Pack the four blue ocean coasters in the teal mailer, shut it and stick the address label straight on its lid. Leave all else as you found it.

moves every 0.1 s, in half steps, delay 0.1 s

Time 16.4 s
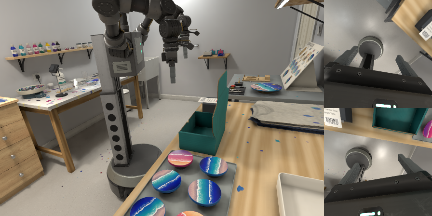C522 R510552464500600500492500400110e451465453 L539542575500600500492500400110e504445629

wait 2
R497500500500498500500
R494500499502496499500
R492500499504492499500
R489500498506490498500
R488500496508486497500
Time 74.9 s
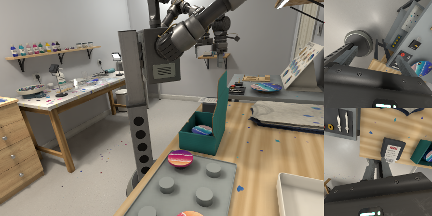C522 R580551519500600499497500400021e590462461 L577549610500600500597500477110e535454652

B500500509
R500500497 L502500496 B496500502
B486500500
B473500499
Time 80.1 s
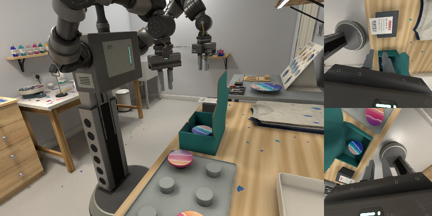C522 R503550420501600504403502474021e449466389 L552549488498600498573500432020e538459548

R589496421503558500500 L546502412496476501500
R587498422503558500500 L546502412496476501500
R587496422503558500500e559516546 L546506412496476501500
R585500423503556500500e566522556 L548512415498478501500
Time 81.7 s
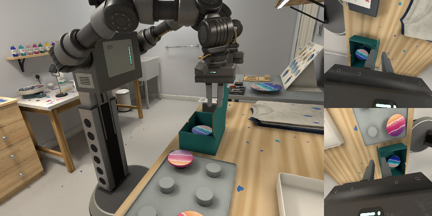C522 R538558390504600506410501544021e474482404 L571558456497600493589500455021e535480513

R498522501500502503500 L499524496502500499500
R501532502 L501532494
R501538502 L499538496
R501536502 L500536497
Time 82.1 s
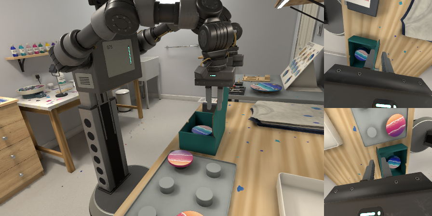C522 R538563390503600506411500545021e475485404 L571563455497600494589500455021e535483512

R500528503 L497528500
R500518503 L497518500
R498508501 L500508500
hold
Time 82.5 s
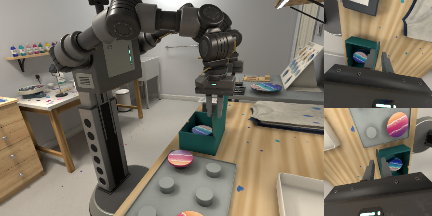C522 R538568391503600506411500545021e475488402 L571568454497600494589500455021e536485512

R500500500
R500500500500500500497 L498500501500500500497
hold
R500500500500500500497
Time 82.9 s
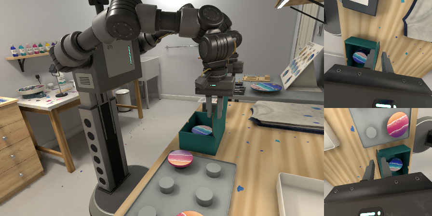C522 R538568391503600506411500545018e475488402 L571568455497600494589500455021e537485512

L500498500500500500497
R500498500499500498497 L500498500500502500497
hold
R500498500500500500497 L500500500500500500497
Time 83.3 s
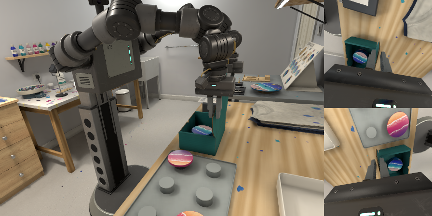C522 R538568391503600506411500545012e475487402 L571568455497600494589500455015e536485512

hold
R501500502500500500497 L500500500500500500497
hold
L500500500500500500497
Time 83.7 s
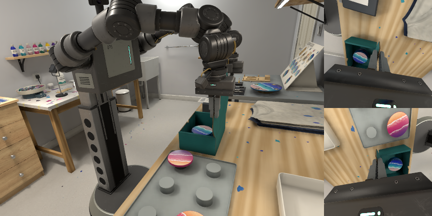C522 R538568391503600506411500545003e475488402 L571568455497600494589500455007e536485512

hold
R498500501500502500497 L500500500500498500500
R497500502500506500500 L498500501500494500500
R495500503500512500500 L495500503500486500500
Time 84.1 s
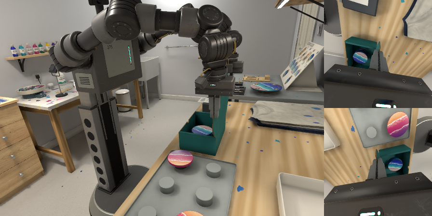C522 R538568391503600506411500546002e474487402 L571568455497600494590500455002e536485512

R492500506500524500506 L491500504500476500500
R489500508500534500500 L486500505499466498500
R485500510502540499500 L483500504499460498500
R485502513500542497500 L482500505497458500500
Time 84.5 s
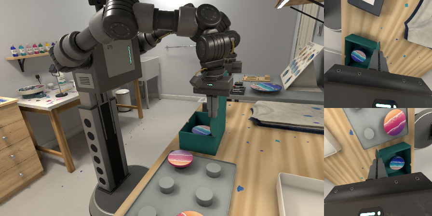C522 R537568392504600505420501560002e472487398 L569568455499600494596499472003e538485515

R486502515500542497500 L481502504497458500500
R488502514500542497500 L481502504496458498500
R489502515500540497500 L481502501498458497500
R489502515499542496500 L481502501498458497500
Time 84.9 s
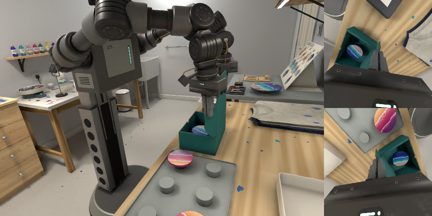C522 R534568394507600503440502580003e467488392 L565568456503600492600497499003e541485519

R488502518498542494500e479492480 L480502499496458498500
R488504518500542493500e480492482 L480504499495460496500
R489504520500540493500 L479504498494460495500
R489504520500540493500 L479504498494460495500
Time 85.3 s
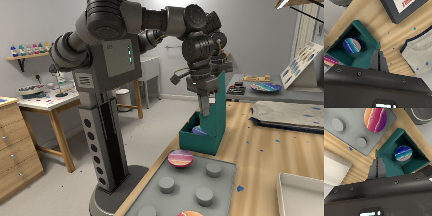C522 R532568397511599499462505592003e464487389 L562568456507599491597495524003e542485521

R490506521500540490500 L478504496492458496500
R490506521500540490500 L478506496491460494500
R490508521501540487500e489504488 L478506496490460492500e498496501
R490508521501540487500e489492495 L478508496490460492500e495490496
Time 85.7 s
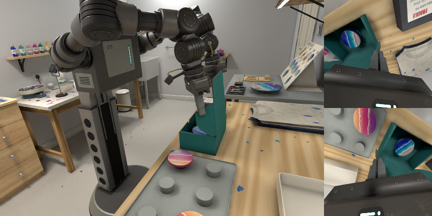C522 R530569401518598495492507599003e461488385 L557569455515598488585493552003e544486523

R490510521500540486500e492492496 L477508494489460491500
R490510521501538484500e494500495 L477510494487462492500
R492512520500538483500 L478510493486462490500
R492514520502536482500 L478512493483464490500
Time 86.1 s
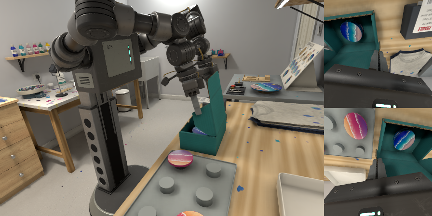C522 R528570405525596489515507599003e459487384 L553571455524596486570493571003e543486522

R492514520501536480500 L478514493482464488500e492502486
R490518521500534476500 L478516496481466487500e483488480
R489520520498528472506 L477520499480472482500e481492472
R485524518494520470500 L477522502480480478500e481502469
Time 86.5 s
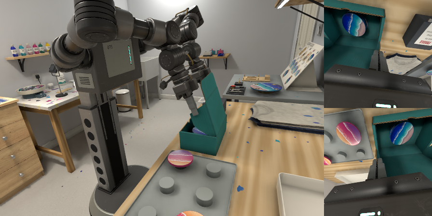C522 R526573409537591481542502591003e459490383 L549573453537591481549498587003e540485518

R483530514490512468500 L479528505478488472500e471498459
R481534511486506466500 L481532508480494468500e459500445
R481536508483500465500 L482534510482498464500e454514434
R483534507481500467500e539528529 L484532509484500467500e455532432
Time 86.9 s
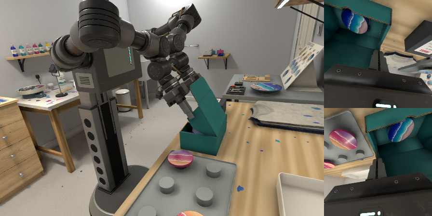C522 R523578412556578471548498588003e462496384 L545579455556578472542502591003e534487508

R489528505486500473500e545514539 L489526505486500473500e454528437
R493520505490500482500e539504539 L492518503490500482500e458518451
R497512502 L497510502e473508472
L498502501498500497500
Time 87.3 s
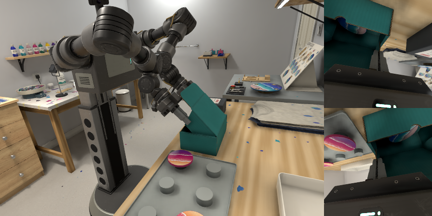C522 R521583413568565465547498588003e469498391 L543584455568565466543502590003e526491498

R498502501500500500500
hold
hold
hold
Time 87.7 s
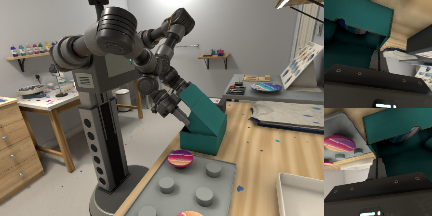C522 R521583413568564465547498588003e470498391 L542584455568564465543502590002e526491498

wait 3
L500498500
hold
hold
R500502500500500500524
hold
hold
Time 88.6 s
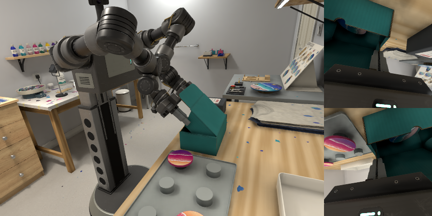C522 R521584413568564465547497588012e470498391 L543584455568564466543502590003e526491498

hold
hold
hold
R496496501504500502500
R490488507510498503500
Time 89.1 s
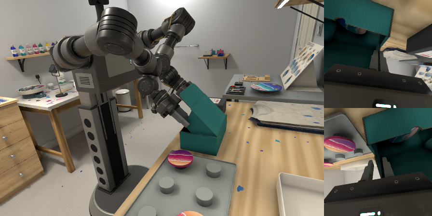C522 R521584413568564465547497588027e469498390 L542584455568565466543502590002e526490498

R479480512521498505500
R470476516533496506500
R465478510545496508500
R466484497553494509500
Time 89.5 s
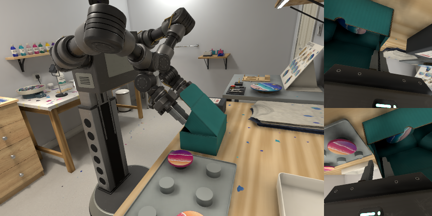C522 R516580415566572477547485587027e455496378 L543584456568564466543502590002e526490498

R469490487558492510500
R471492479563492510500
R471490479566492510500e353544444
R468488479567492509500e372540463
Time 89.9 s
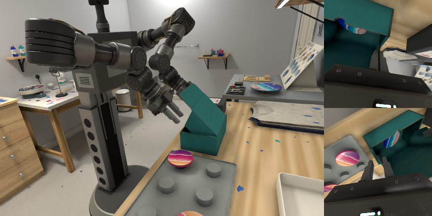C522 R511578413560579509546457578027e425505362 L542583455568564466543502590002e526490498

R468486479567492509500e394534477
R470486477567492509500
R479482483566492510500
R492480496563492510500
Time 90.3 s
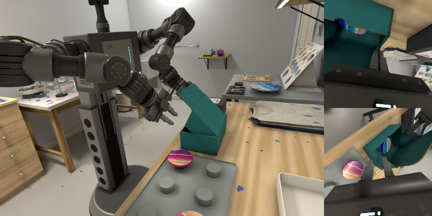C522 R505576408554571545546430555027e408511358 L542583455568564466543502590002e526490498

R505476507562492512500
R514474512562494512500
R516470513564494511500
R516470513566492510500
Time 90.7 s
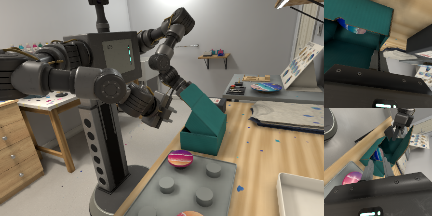C522 R506571409546550573551417525027e410519358 L542583455568564466543502590002e526490498

R515468511566492510500
R518468512564492511500
R519466509564494511500
R519468509561494511500
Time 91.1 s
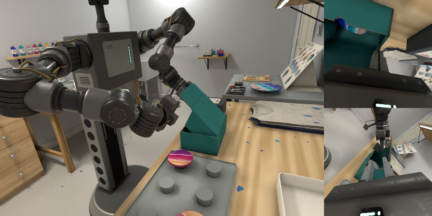C522 R509565411539517590557418491027e415532360 L542583455568564466543502590002e526490498

R513474505550494509500
R510482503535496505500
R507490503521498502500
hold
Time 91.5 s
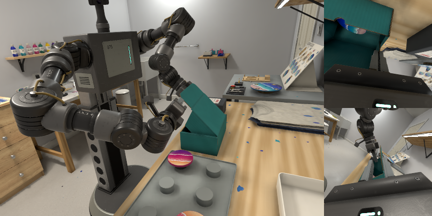C522 R511560412536492593562428470027e417543363 L542583455568564466543502590002e526490498

R501498502
hold
hold
R507498510
R514494520500498500500
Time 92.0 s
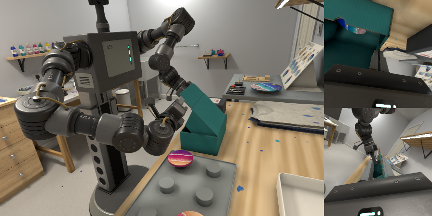C522 R512560412536489593562429468027e418544364 L542583455568564466543502590002e526490498

R520490535
R524490544501498502500
R520492542
R516496533
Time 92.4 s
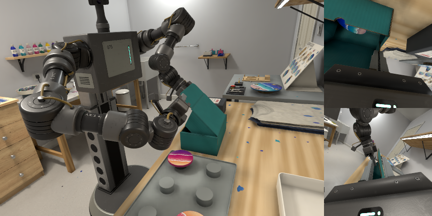C522 R515558419535489593563429468027e422545365 L542583455568564466543502590002e526490498

R507498517
hold
hold
R500500500500500500497
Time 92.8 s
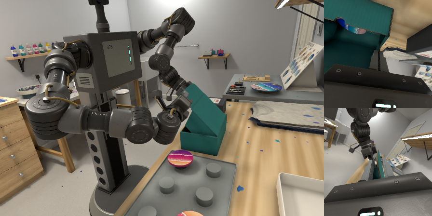C522 R517558422534489593563429468027e422546365 L542583455568564466543502590002e526490498

hold
R501500502500500500497
hold
R500500500500500500497
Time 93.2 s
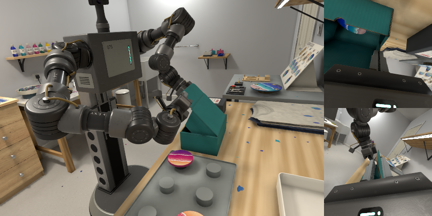C522 R517558422534489593563429468021e423546365 L542583455568564466543502590002e526490498

R500500500
R500500500500500500497
hold
R500500500500500500497
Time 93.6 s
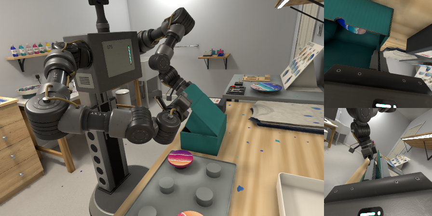C522 R517558422534489593563429468015e422546365 L542583455568564466543502590002e526490498

hold
R500500500500500500497
hold
R500500500500500500497
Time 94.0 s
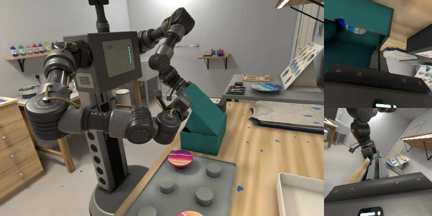C522 R517558422534489593563429468008e422546365 L542583455568564466543502590002e526490498

hold
L500500500500500500524
hold
hold
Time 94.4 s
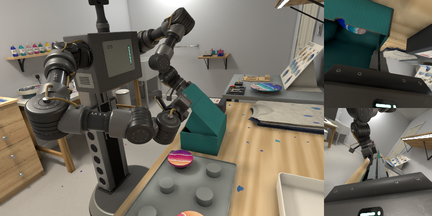C522 R517558422534489593563429468003e422546365 L542583455568564466543502590002e526490498

hold
hold
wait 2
L497496502
L492490506
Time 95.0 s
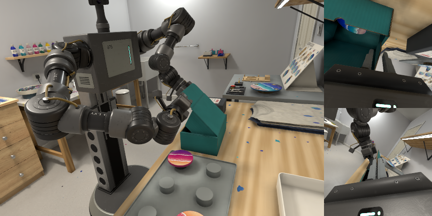C522 R517558422534489593563429468003e422546365 L542583455568564466543502590026e526490498

L484482509e476472490
L479476515e465456488
L483474524503504500500e474454498
R500500500499500498500 L492478537504510499500
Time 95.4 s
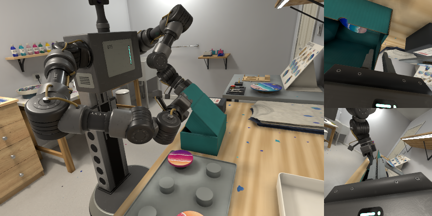C522 R517558422534489593563429468003e423546365 L539580458568564465543502590026e521484496

R500502503497500495500 L509484552507516500500
R498506504495500489500 L522492563508520501500
R495510506489500481500 L528494568510524500500
R493514507485500471500 L529490565510528500500
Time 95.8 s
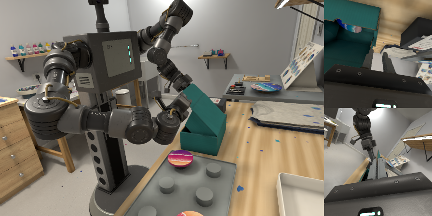C522 R516558422534489593559425470003e422545365 L541577468564566461553498585026e530479507

R490516507481500467500 L525482546513532501500e595498632
R490518507480500465500 L522474521516536501500e590500649
R492520506480500465500 L520468501516540501500e570500646
R492520506482500464500 L517464486516542501500e552502630
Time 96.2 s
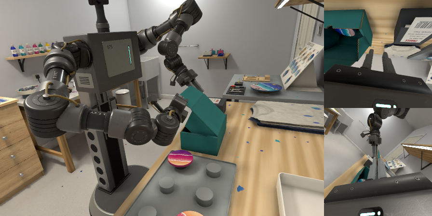C522 R514561423532492594544413478003e423543364 L545574475556570455568492573026e542479526

R492520503482500464500 L513460481516542501500
R494520502480500465506 L512460479516542501500
R496520501479500463500 L513460481514542500500
R497522502479500463500 L513462481514540500500
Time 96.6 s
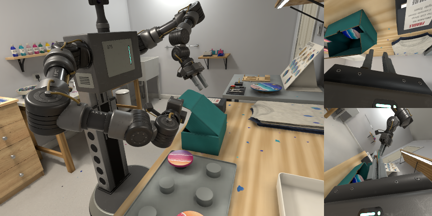C522 R513565424530496595519402490005e424541364 L548566472540576449587486548026e551479552

R497522502480502465506 L510466479517540500500
R498522501480502465500 L503472473517540500537
R500522500482502464506 L491482462516542501500
R502522499481500462500e512484499 L482492454516540501500
